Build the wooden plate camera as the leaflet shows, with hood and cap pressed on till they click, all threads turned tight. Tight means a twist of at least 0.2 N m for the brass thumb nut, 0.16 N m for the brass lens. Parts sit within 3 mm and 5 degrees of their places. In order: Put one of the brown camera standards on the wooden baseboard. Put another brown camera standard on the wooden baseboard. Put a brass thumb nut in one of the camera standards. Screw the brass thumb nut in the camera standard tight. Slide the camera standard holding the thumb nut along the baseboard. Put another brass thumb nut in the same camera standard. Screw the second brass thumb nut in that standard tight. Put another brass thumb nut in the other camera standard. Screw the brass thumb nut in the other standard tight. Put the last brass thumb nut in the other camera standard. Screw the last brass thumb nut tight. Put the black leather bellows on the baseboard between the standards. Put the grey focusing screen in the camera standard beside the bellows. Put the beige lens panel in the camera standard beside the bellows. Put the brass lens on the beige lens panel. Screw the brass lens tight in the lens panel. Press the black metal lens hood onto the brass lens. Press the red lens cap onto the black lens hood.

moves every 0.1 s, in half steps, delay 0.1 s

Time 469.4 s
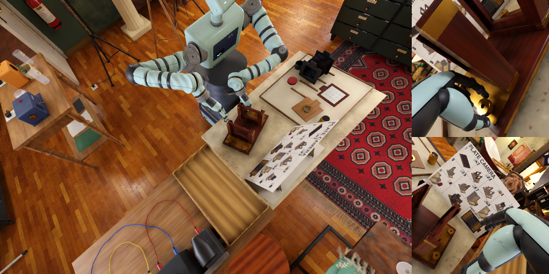C563 R474685362500600500577500436081t513490603i518589604m503590605e385642401 L509748404500600501436500577011t502476604i522441606m506463559e559701459

Lt504493499i497508499
Lt502488498i501513498
Lt499489498i502512498
Lt498490498
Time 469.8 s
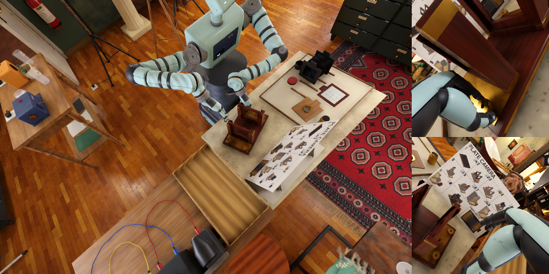C563 R474685362500600500577500436081t513490603i518589604m503590605e385642401 L509748404500600501436500577010t514475604i512442605m506463559e559701459

Lt497490498i502510498
Lt497490497i503511497
Lt496489497i504511497
Lt496488497i505512497
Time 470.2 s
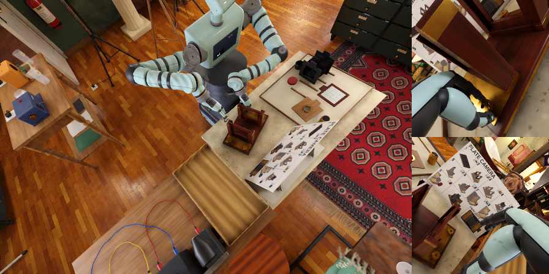C563 R474685362500600500577500436081t513490603i518589604m503590605e385642401 L509748404500600501436500577009t511475604i514443606m506463559e559701459

Lt497487497i505512497
Lt498486498i503512497
Li501512497
Lt496496500i503503500
